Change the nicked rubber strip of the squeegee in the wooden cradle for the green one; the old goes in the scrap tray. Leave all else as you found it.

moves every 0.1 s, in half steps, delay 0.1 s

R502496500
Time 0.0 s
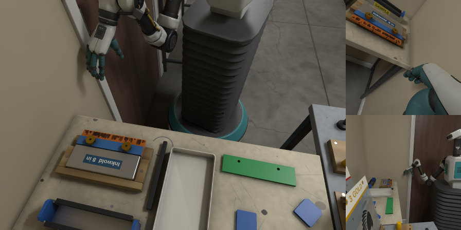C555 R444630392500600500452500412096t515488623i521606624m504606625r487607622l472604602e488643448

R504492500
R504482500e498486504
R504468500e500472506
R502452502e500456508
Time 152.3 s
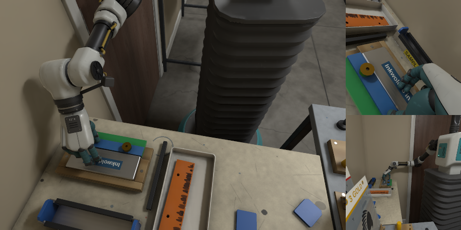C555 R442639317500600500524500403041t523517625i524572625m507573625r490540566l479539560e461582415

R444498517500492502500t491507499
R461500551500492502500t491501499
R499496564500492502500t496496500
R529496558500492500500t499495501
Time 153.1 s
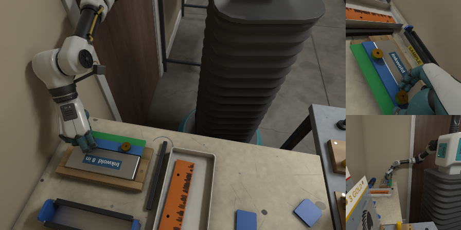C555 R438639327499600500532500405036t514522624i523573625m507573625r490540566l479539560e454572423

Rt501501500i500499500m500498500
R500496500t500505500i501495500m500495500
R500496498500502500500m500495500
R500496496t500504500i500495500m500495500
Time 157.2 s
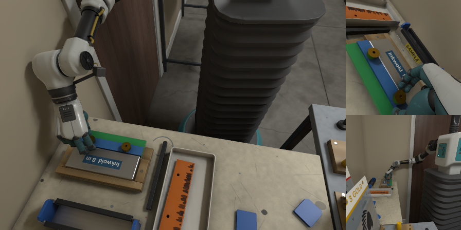C555 R437639326500600500530500405038t515520624i524573625m506573625r490540566l479539559e454573422

hold
hold
hold
R502496502t500505500i500496500m500496500
R502496504500502500500
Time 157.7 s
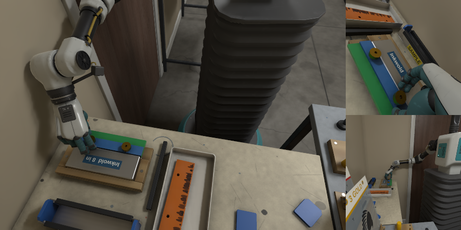C555 R437639326500600500531500405037t515521624i524573625m506573625r490540566l479539559e454573421

Rt500505500i500496500m500495500
R504498502500504500500t500504500i500496500m500495500
Rt500504500i500496500
R504498500500504502500t500504500i500496500m501495500
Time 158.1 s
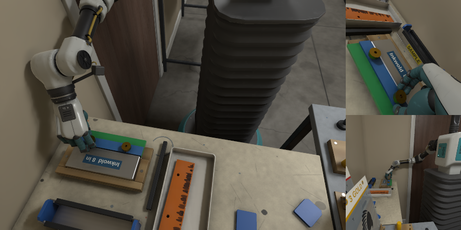C555 R437639326500600500530500404025t515527624i524567625m506566625r490540566l479539559e454572422

Rt500504500i500495500m501495500
R502496500500506500500t500499500i499500500m500495500
R502496500500518500500t501510497i499496499m499496498r500500499l500500499
R502498502500534500500t502521493i498491497m499492496r500500497l500500497
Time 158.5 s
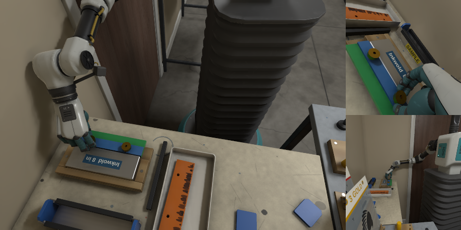C555 R437639326500600500526500404022t515527625i524565626m506563626r490540566l479539559e454573423

R502498502500552500500t503529489i498487496m499489494l501500497
R502496502500564500500m500489495r500500497
R502496500500572500500i497485495m500488495r500500497l501501498
R500496500500580502500t507525491l500500498
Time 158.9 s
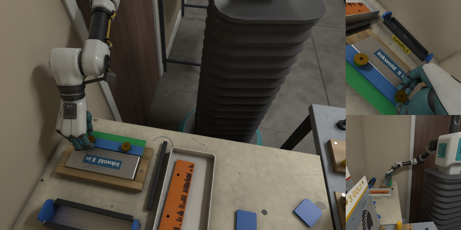C555 R437639326500600500491500400017t511532623i525564625m506563625r490540562l479539556e455575427

R500496500498580502500t509525491r500500497l500500498
R502494500498572502500t511525491l500500498
R502494500500552500500r500501497l500501498
R504494498500526500500
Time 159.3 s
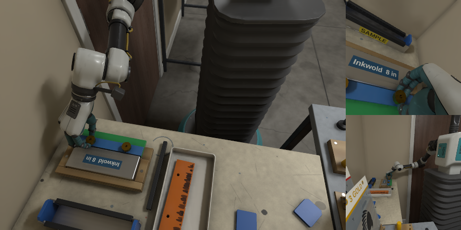C555 R437639327500600500444500417013t508533623i524563625m506559624r491540559l479540554e463585428

Rt515524491i497485495m500492497l500501498
Rt516524490r499501499
hold
Rt513519494i498489496m499494497l500501499
Rt505506499i499496499m500498499r501500500l500500501
Rt500499500i500501500m500501500l500500501
Rt500497500i499503500m500503500
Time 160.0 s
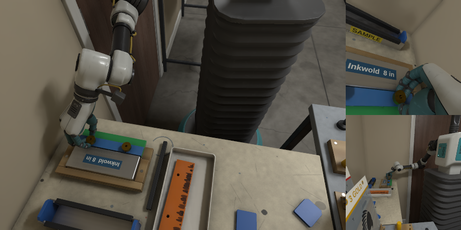C555 R437639327500600500439500421013t507533623i525563625m506559624r490542557l478542551e465588426

Rt501495500i499505500m500505500
Rt505482501i500517500m500519501r499499502l501498503
R502494500t508474500i500519500m500524501r499499506l500499503
R504478500t506482501i500514500m500517501
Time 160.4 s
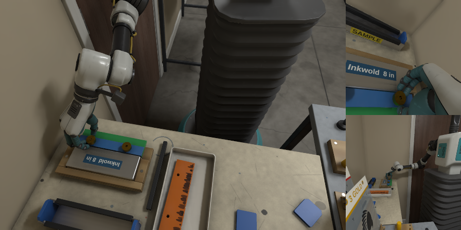C555 R437639326500600500439500421029t508525623i524571626m506567625r491541557l478541553e465588426

R508456500t503493500i499505500m500507500l501498503
R524440496r500500502l501498503
R544434491500498500500t501502500r500500502
R562432487500496500500r500500502
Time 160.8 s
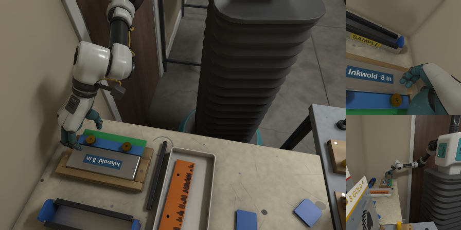C555 R439632326500600500439499421061t514508624i524584626m506584625r490540563l479538557e462584427

R566434485r500500502l500501501
R558444487502498500500
R542458489502498500500l500501501
R524476494l500500501
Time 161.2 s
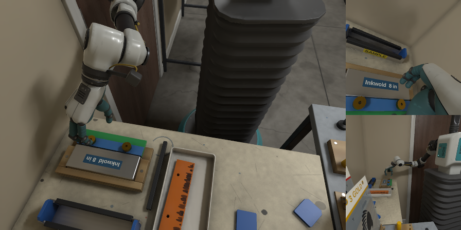C555 R450620324500600500440499420060t515509624i524584626m506584625r490540566l479539559e464586424

hold
hold
hold
hold
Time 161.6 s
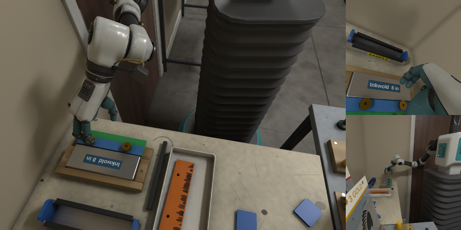C555 R453617323500600500441500419060t515509624i524584626m506584625r490540566l478539559e465587422

hold
hold
hold
hold
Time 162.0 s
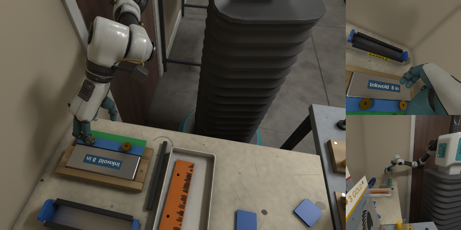C555 R453617323500600500441500419060t515509624i524584626m506584625r490540566l478539559e465587422

hold
hold
hold
hold
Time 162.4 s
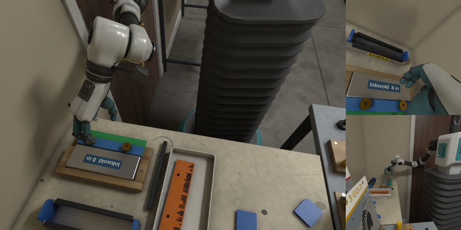C555 R453618323500600500441500419060t515509624i524584626m506584625r490540566l478539559e465587422

done
